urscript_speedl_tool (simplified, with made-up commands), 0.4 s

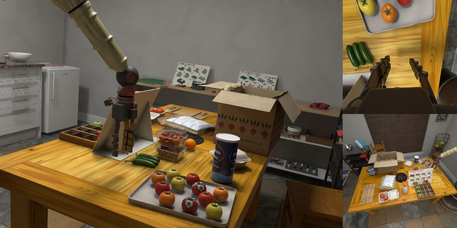R -146 408 1109, -1 100 -1, -46 -1 -89, 62. Base. Camera 1302, 2 22 97, 99 -11 0

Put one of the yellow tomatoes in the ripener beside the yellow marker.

speedl(in_tool([0.000, 0.000, 0.000, 0.00, 0.00, 0.00]), a=5)
rq_move(136)
set_base([0.067, -0.238, 0.000])
